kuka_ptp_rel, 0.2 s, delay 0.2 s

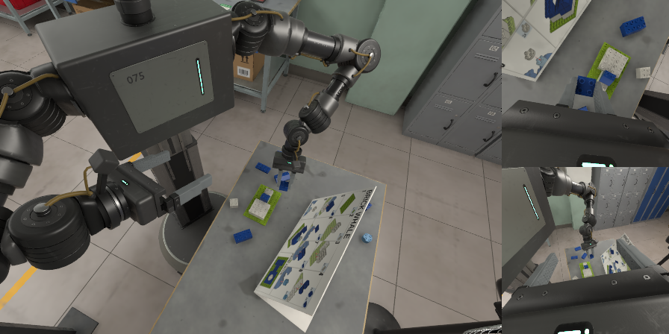R joints 60 46 -31 140 -55 25 -99, 338 -80 1328, -19 93 -31, 94 26 22, 110. L joints 60 63 -116 132 -19 -42 -106, 318 261 912, 28 -32 -90, -76 -65 0, 31. Torso joints 892. Base. Camera 620 -146 1715, -45 36 -82, 60 80 3

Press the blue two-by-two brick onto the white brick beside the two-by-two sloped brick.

R: PTP_REL {A1 0.05, A2 -0.05, A3 -0.01, A4 0.08, A5 -0.01, A6 -0.08, A7 0.10}
L: PTP_REL {A1 -3.48, A2 -1.66, A3 -0.20, A4 -2.82, A5 2.90, A6 2.03, A7 -6.88}
L: GRIP(0.4)
